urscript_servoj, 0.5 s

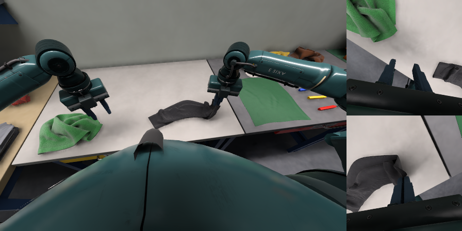R joints 71 56 -78 111 -101 91 -105, 424 -246 889, 0 -1 -100, -36 -93 1, 3. L joints 66 52 -64 118 80 -103 86, 398 211 935, 0 0 -100, 41 -91 0, 40. Torso joints 379. Base. Head -8 55. Camera 101 -10 1296, 57 -8 -82, -14 -99 0
servoj([1.2473, 0.9739, -1.3588, 1.9353, -1.7636, 1.5900, -1.8330]) # right
rq_move(249) # right
servoj([1.1537, 0.9012, -1.1111, 2.0619, 1.4002, -1.7966, 1.5090]) # left
rq_move(163) # left
set_torso([0.379])
set_base([0.000, 0.000, 0.0000])
set_head([-0.1392, 0.9594])

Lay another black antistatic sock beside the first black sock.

servoj([1.3300, 0.8094, -1.3622, 1.8644, -1.7416, 1.7129, -1.8516]) # right
rq_move(245) # right
